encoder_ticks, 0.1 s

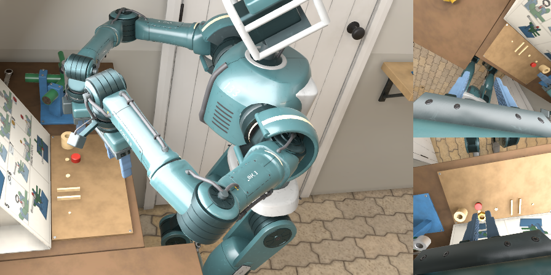R joints 81 33 -80 100 -97 96 -118, 455 -113 120, 0 0 -100, -9 100 0, 16. L joints 107 45 -85 106 118 -104 87, 386 172 279, -17 -7 -98, 36 -93 0, 56. Torso joints 423. Base. Camera 496 950 1040, -27 -72 -64, -96 22 16
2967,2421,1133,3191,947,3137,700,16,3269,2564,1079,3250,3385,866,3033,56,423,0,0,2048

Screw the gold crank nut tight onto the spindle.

3004,2496,1164,3205,992,3179,642,0,3257,2465,1052,3169,3419,933,3159,56,423,0,0,2048
